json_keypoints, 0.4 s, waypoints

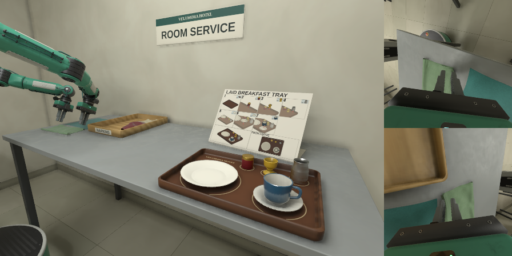R 587 -67 46, -45 -4 -89, -89 -8 45, 15. L 565 161 44, -45 -4 -89, 89 8 -45, 15. Base. Camera -118 -1288 335, 83 49 -25, 51 -86 0
{"right": {"points": [640.5, -62.3, 153.5, 602.5, -65.6, 38.4, 571.5, -68.2, 53.9]}, "left": {"points": [618.8, 166.6, 151.3, 580.4, 162.8, 36.4, 549.4, 160.2, 52.2]}, "base": [0.0, 0.0, 0.000]}

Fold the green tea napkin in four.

{"right": {"points": [622.5, -61.6, 180.3, 598.7, -64.2, 61.3, 563.5, -68.1, 74.4]}, "left": {"points": [609.1, 164.4, 176.3, 584.3, 162.2, 57.4, 548.9, 160.1, 70.8]}, "base": [-0.1, 0.3, 0.000]}
